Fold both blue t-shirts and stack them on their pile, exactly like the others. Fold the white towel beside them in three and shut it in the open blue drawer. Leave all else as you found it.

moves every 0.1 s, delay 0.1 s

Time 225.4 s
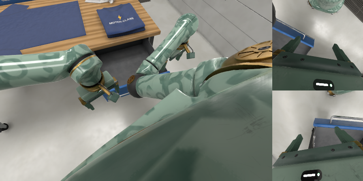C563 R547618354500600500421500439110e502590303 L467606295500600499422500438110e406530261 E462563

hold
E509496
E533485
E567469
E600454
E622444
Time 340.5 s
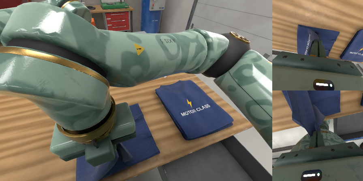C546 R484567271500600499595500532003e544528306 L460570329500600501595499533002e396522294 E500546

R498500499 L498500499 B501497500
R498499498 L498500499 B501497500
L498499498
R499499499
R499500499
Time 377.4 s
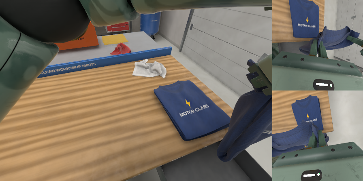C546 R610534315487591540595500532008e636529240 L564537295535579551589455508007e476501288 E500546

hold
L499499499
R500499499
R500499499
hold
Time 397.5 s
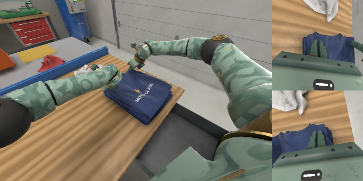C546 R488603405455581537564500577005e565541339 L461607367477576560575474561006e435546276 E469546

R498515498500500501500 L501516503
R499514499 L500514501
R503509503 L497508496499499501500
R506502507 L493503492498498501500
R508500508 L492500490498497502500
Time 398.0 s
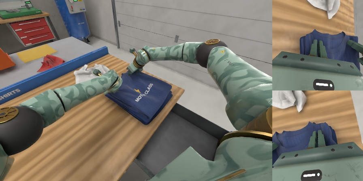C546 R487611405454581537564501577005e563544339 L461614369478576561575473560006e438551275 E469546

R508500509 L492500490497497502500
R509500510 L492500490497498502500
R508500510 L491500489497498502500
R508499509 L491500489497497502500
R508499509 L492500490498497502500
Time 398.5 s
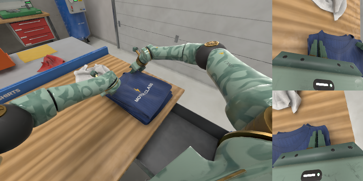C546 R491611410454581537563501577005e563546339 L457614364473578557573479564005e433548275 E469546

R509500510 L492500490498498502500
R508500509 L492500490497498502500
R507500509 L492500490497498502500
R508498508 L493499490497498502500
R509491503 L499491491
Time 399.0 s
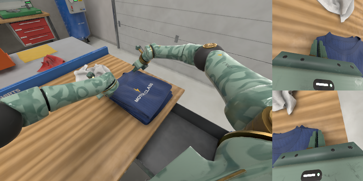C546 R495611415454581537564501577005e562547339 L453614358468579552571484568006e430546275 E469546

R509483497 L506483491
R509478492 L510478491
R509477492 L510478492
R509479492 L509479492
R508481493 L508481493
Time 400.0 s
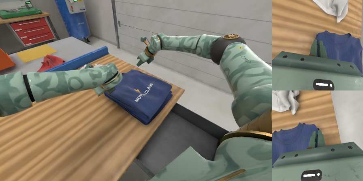C546 R502598412455581537564500577005e573540337 L457601352467580550571486569006e428535274 E469546

R519486474497500493519 L484485464493507499518
R522482468496500492500 L479481456491509499500
R522484469496500492509e522481490 L479483456490509499509
R523485470496500492500e522484489 L479483458490509499500
R523485470495500492509e520487489 L480483457490509499509
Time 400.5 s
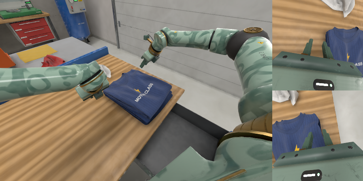C546 R511592400463587534564497577033e583533333 L450594336473586544578493562033e411526267 E469546

R522484469495500492500 L480482456490509499500
R522483469496500491509 L479482456490509499509
R523484469496500491500 L479483456490509499500
R523484469495501492508 L479483457490509499509
R523483469495501492500 L479482456490509499500
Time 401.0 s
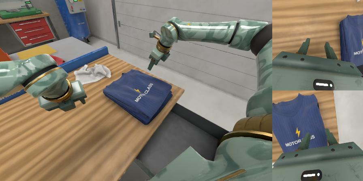C546 R523584384477593528563493577051e594528327 L439585313482593532588500548051e394517251 E469546

R522484470496500492500 L478483456490509499500
R518490473495500494500 L473489458491507499500
R514495477495500495500 L468495460493504498500
R512498480495500496500 L465498461495503498500
R512497480495500497500 L465499460495503498500
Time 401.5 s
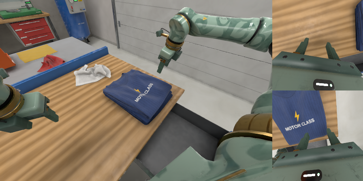C546 R533578370488597520563492577059e601527321 L425578291488597520593504535060e381513229 E469546

R513497479495500497500 L465498460495503498500
R513497479495500497500 L465498460495503498500
R512498480495500497500 L465499461495503498500
R511498481496500498500 L465499461494503499500
R512498480496500497500 L465498460494503499500
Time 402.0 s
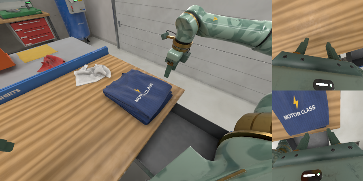C546 R540577359493599512563495578059e606529317 L407577270494599513596502529060e373518201 E469546

R513498480495500497500 L465498460495504498500
R512497480495500497500 L465499460495504498500
R511497480496499497500 L465499460495503498500
R512498480496500497500 L465498461495503499500
R512498482495500498500 L467498463495503499500
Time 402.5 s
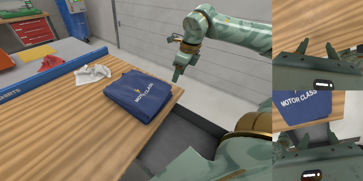C546 R546576348498600505562498578059e611533313 L388576249498600505597500523060e374528175 E469546

R507498489 L480499476496501499500
R502499496499500499500 L493500491
hold
hold
hold
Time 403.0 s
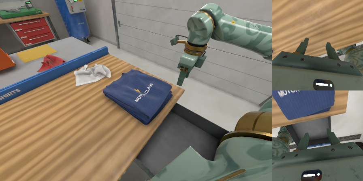C546 R549575343500600500562500578059e612534311 L379576239500600500598500520060e377534167 E469546

hold
B499501501
B498506502
B496512505
B493518508
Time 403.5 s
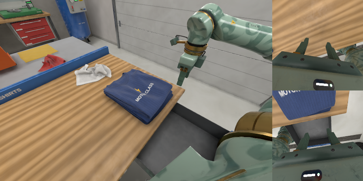C546 R549576343500600500562500578059e612534311 L379575239500600500598500521060e376534168 E469546

B491523511
B489529513
B487534515
L499500499 B485538517
B483541519
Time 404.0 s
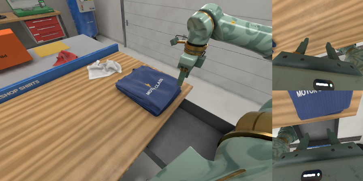C546 R549575343500600500562500578059e614534312 L379576239500600500598500521060e378534170 E469546

B482544520
B481546521
B481547522
B481548522
B481548521
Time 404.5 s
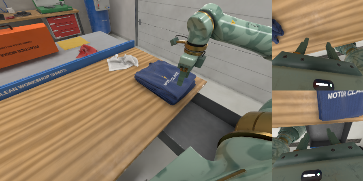C546 R549575343500600500562500578059e615534312 L379576239500600500598500521060e378534171 E469546

B481546521
B482544520
B484541519
B485538517
B487534515
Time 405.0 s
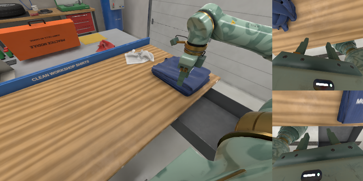C546 R549575343500600500562499578059e614534312 L379576239500600500598500521060e378534170 E469546

B489529513
B491523511
B492518508
B495512505
B498506503
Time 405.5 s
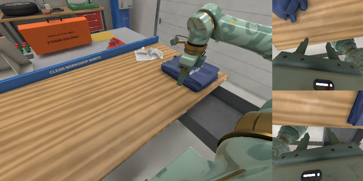C546 R549575343500600500562499578059e613534312 L379576239500600500598500521060e377534168 E469546

B499504501
B499507501
B499514502
B498521503
B497528503
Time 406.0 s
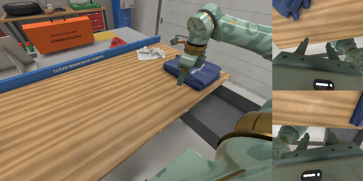C546 R549576343500600500562500578059e613534311 L379575239500600500598500521060e377534168 E469546

B497533504
B497538505
B496543506
B495547506
B495551507
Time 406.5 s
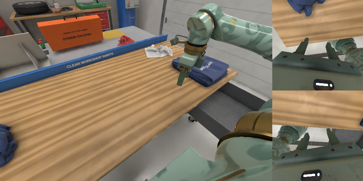C546 R549575343500600500562500578059e614534312 L379576239500600500598500521060e378534169 E469546

B494553507
B494555507
B494556507
B495556508
B495554508
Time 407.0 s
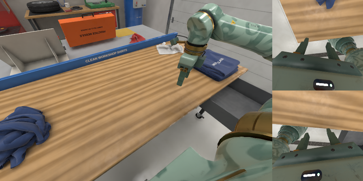C546 R549575343500600500562500578059e615534312 L379576239500600500598500521060e379534170 E469546

B495553507
B495550506
B495547506
B495543506
B496538505
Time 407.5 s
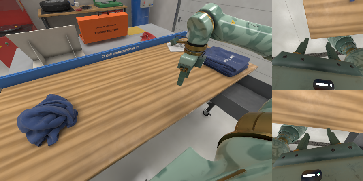C546 R549575343500600500562499578059e615534312 L379576239500600500598500521060e379534169 E469546

B497532504
B497527504
B498521503
B499514502
B500507501
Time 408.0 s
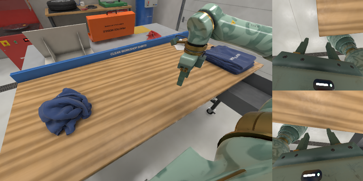C546 R549575343500600501562499578059e613534312 L379576239500600500598500521060e378534168 E469546

hold
hold
hold
hold
hold
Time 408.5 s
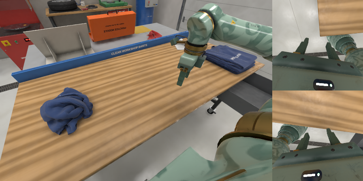C546 R549575343500600500562500578059e612534311 L379576239500600500598500521060e377534167 E469546

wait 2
E510499
E535497
E569495
E598493
E612492
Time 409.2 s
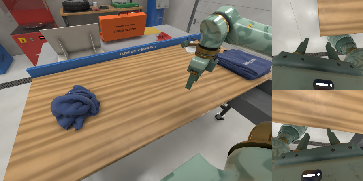C545 R562576336500600500571500570059e621535296 L381576253500600500600500509060e370534183 E475545

E607492
E583494
hold
hold
hold
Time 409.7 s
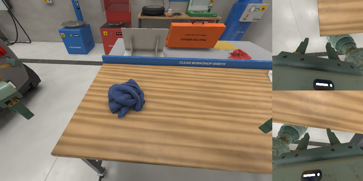C543 R605576292500600500596500527059e637535229 L406577307500600500591500460060e362534250 E504543

hold
hold
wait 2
L508504503501499500500
L517508506502498499500
L524511508502497499500
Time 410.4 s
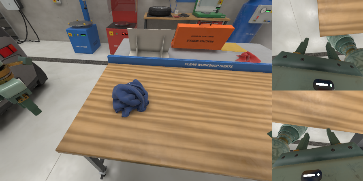C543 R606576290500600500597500525059e637535226 L409577310500600501591500458060e363534255 E506543

L527513510502497499500
L529515511503497499500
L532516512503496499500
L535517514504495499500
L538518515504495498500
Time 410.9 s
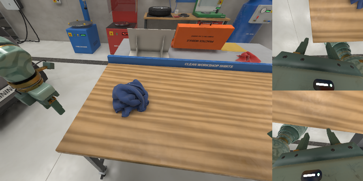C543 R606576290500600500597499525059e637535226 L424585315501600505593501464060e367529267 E506543

L539519515504496498500
L540520515504496498500e525496536
L541520516505495498500
L542520516505495498500
L542520516504495498500
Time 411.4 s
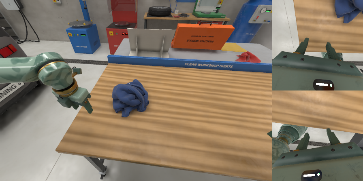C543 R606576290500600500597499525059e637535226 L445596324502599512596502472060e380527286 E506543

L541520516504495498500
L540519516504495498500
L538519515504495499503
L536518514504495499500
L533516514504496498500
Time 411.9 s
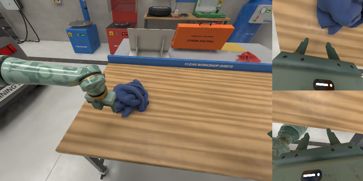C543 R606576290500600500597499525059e637535226 L466607332502598518598501481063e398532302 E506543

L530515513504496498500
L527513511504497499500
L524511509503497499500
L520509508502497499500
L511505505
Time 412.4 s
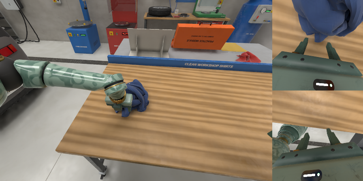C543 R606576290500600500597500525059e637535226 L482615338503597524599500488063e413539310 E506543

L503501501501500500500
hold
hold
L498509499500500500495
L497519498500500500491e501509500
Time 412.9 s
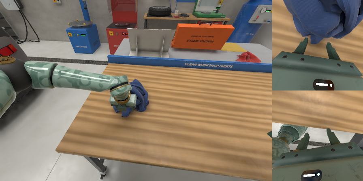C543 R606576290500600500597500525059e637535226 L485616339503597526599500489063e416540311 E506543

L496524498e501511500
L497522497501500500500
L498513498
hold
hold
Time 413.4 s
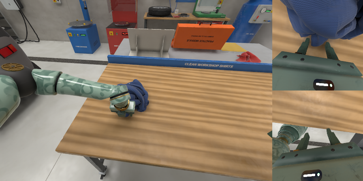C543 R606576289500600500597500525059e637535226 L484627338503596526599500489054e417545311 E506543

hold
L500500500
L500501500
L500502499
L500502499
L500502499
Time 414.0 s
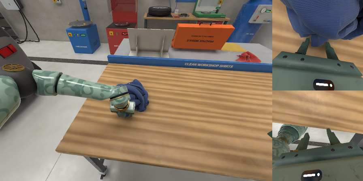C543 R606576290500600500597500525059e637535226 L484627338503596526599500489054e417546311 E506543

L500502500
L500502500
hold
L499501499
hold
